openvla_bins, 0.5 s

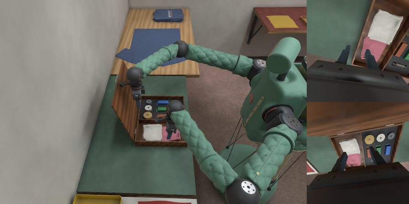R -85 0 1366, 8 70 71, -2 -71 70, 67. L 85 181 1301, -12 71 70, -5 -71 71, 45. Base. Camera 1189, -3 -71 -70

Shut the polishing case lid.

101 54 80 129 108 156 213 144 156 57 130 146 111 140 128 128 128
